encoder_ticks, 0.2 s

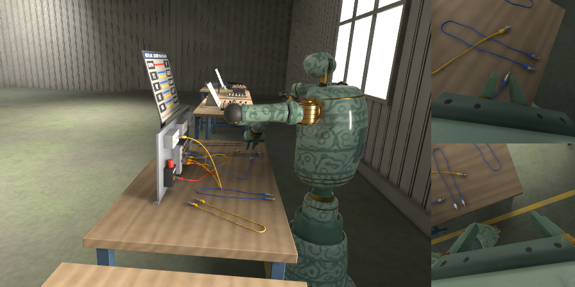R joints 8 100 5 138 111 -77 50, 387 -324 1068, 38 15 -91, 38 -93 1, 110. L joints 96 38 -111 131 58 -64 83, 418 47 944, 42 -42 -80, -70 -71 0, 25. Torso joints 333. Base. Camera -351 1580 1429, 53 -81 -27, -83 -56 4
2137,3180,2109,3615,3313,1166,2621,110,3136,2478,788,3535,2705,1323,2993,25,333,0,0,2048

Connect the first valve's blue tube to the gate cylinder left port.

2139,3179,2108,3616,3313,1166,2621,110,3105,2457,780,3505,2671,1364,2941,25,333,0,0,2048
